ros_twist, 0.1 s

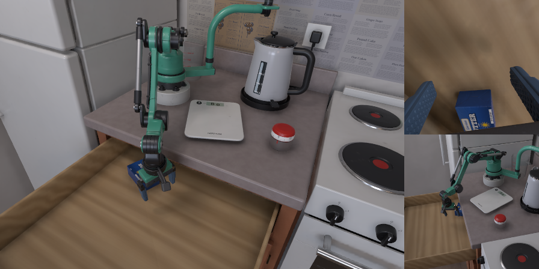R 350 -109 86, -19 7 -98, 36 -92 -14, 76. Camera 836 -170 610, -77 28 -58, 31 95 5

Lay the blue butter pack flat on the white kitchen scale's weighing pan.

twist: {linear: {x: -0.010, y: -0.003, z: -0.002}, angular: {x: 0.00, y: 0.00, z: 0.00}}
gripper: {position: 0.076}
